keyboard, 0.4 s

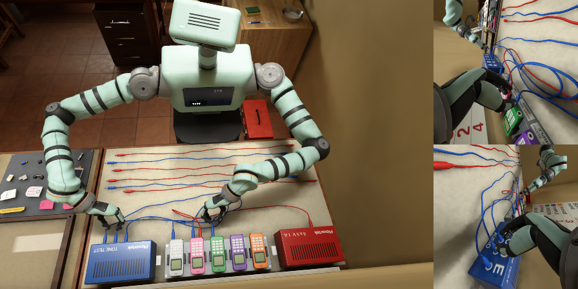R -313 811 159, 4 86 -52, 100 -1 7, 19, tips 12 23 104, 20 55 105, 5 55 105. L 22 810 185, 4 85 -52, 100 0 9, 18, tips 12 -24 104, 20 -55 105, 6 -55 105. Base. Camera 892, 3 86 51, 100 -4 0

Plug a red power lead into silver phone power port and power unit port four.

R> d1 r8 w13 i15 e6 L> d54 r7 w18 i15 q6 j3
